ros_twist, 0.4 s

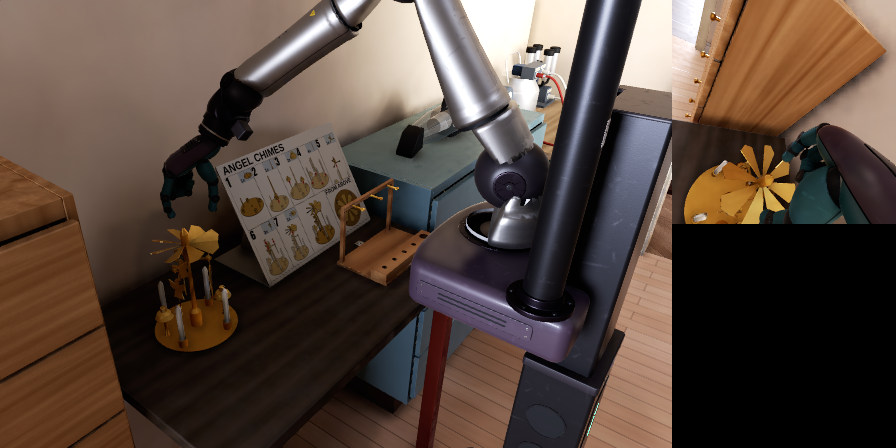R 554 261 278, 0 0 -100, 49 87 0, 39, tips 15 9 125, 16 84 125, 6 43 72, -10 41 62, -22 40 56. Base. Camera -196 796 740, 53 -69 -49, -79 -62 2

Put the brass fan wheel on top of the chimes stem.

twist: {linear: {x: -0.048, y: -0.043, z: 0.092}, angular: {x: 0.00, y: -0.01, z: 0.00}}
gripper: {position: 0.039}
thumb: {thumb_x: 0.000, thumb_y: 0.000, thumb_z: 0.000}
index: {index_x: -0.003, index_y: -0.001, index_z: 0.000}
middle: {middle_x: 0.000, middle_y: 0.000, middle_z: 0.000}
ring: {ring_x: 0.000, ring_y: 0.000, ring_z: 0.009}
little: {little_x: -0.002, little_y: 0.000, little_z: 0.007}
cmd_vel: {linear: {x: 0.000, y: 0.000}, angular: {z: 0.000}}
